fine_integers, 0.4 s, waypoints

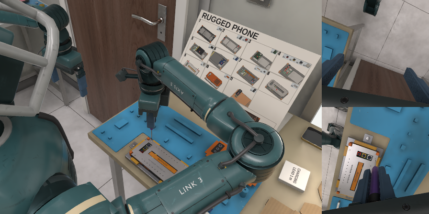R 392 -35 954, 0 0 -100, 83 55 0, 14. L 305 231 982, 0 1 -100, -18 98 1, 110. Base. Camera 15 -400 1495, 55 49 -68, 68 -73 3
39239,-3468,95402,-14846,-27684,-57,1359,30544,23132,98217,-2869,31258,144,11000,0,0,0

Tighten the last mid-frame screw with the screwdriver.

39241,-3461,95383,-1050,-31427,66,0,30541,23139,98199,-2872,31260,137,11000,-9,-29,6
